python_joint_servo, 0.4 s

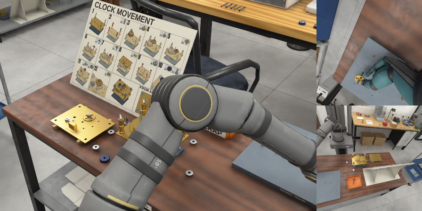R joints -4 48 -41 92 92 29 101, 614 -255 57, 95 -25 -19, -18 4 -98, 4, tips 13 28 105, 13 52 106, 5 37 63. Torso joints 530. Base. Camera -143 -296 702, 63 52 -57, 63 -78 -1
arm.servo_j([-0.068, 0.841, -0.718, 1.610, 1.599, 0.498, 1.767])
arm.gripper.move(0.004)
arm.move_thumb(0.013, 0.028, 0.105)
arm.move_index(0.013, 0.052, 0.106)
arm.move_middle(0.005, 0.037, 0.063)
torso.move(0.530)
base.move(0.000, 0.000, 0.000)

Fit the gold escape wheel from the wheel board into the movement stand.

arm.servo_j([-0.055, 0.880, -0.718, 1.546, 1.567, 0.506, 1.823])
arm.move_middle(0.005, 0.037, 0.062)
